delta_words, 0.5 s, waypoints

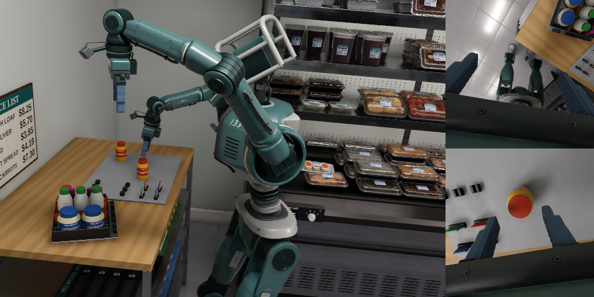R -279 713 1826, -19 98 0, 3 0 100, 60. L -254 330 1191, 0 100 0, -28 0 96, 110. Base. Camera 850, 3 35 94, 100 -7 0

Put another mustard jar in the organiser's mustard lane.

R left 8 down 42 away 1 tipaway 0 close 28 L right 0 B500500500
